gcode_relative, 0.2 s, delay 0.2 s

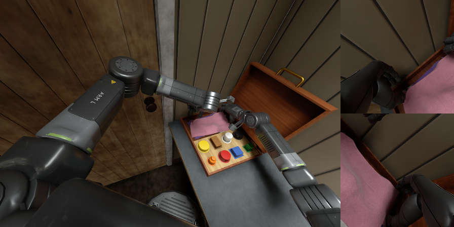R 637 -151 858, 37 3 -93, 69 66 29, 69, tips 15 5 124, 21 89 126, 4 89 126, -13 90 122, -27 88 109. L 541 16 930, 6 -3 -100, -89 -46 -4, 28, tips 15 -25 124, 21 -69 126, 4 -68 125, -12 -69 122, -28 -71 109. Base. Head 18 48. Camera 74 23 1432, 62 21 -75, 31 -95 0

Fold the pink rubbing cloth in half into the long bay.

T1 G91 G1 X-2.9 Y-1.2 Z0.3 A0.0 B0.0 C0.0 S71.9
